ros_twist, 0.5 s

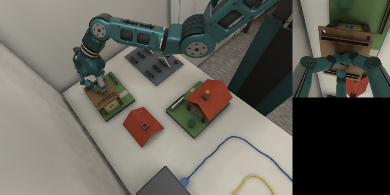R 514 -313 930, 19 13 -97, -92 38 -13, 6, tips 0 -7 149, 6 4 149, -16 9 154. Base. Camera 493 116 1464, -17 -46 -87, -83 55 -13

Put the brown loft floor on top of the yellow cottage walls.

twist: {linear: {x: -0.001, y: 0.001, z: -0.011}, angular: {x: -0.01, y: 0.02, z: 0.00}}
gripper: {position: 0.006}
thumb: {thumb_x: 0.000, thumb_y: 0.000, thumb_z: 0.000}
index: {index_x: 0.000, index_y: 0.000, index_z: 0.000}
middle: {middle_x: 0.000, middle_y: 0.000, middle_z: 0.000}
cmd_vel: {linear: {x: 0.000, y: 0.000}, angular: {z: 0.000}}
